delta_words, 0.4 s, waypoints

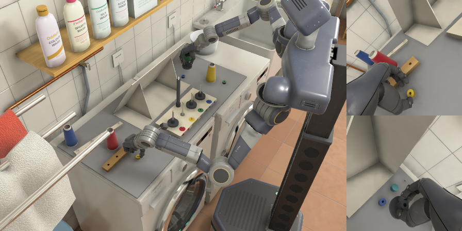R 80 1146 1594, -1 100 0, -90 -1 43, 14, tips 15 32 124, 24 61 125, 6 62 125, -10 41 57, -22 41 51. L -156 1183 982, 1 100 1, 69 0 -72, 30, tips 15 -24 124, 24 -69 125, 7 -70 126, -10 -40 66, -21 -39 59. Base. Camera 1229, 0 70 72, 100 0 0

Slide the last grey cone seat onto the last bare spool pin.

R right 38 up 38 near 94 tipaway 0 close 14t501513496i499494498m500492497r500501499l500500500 L right 0 open 1t500500500i500500500m500500500r500500500l500500500 B500500500
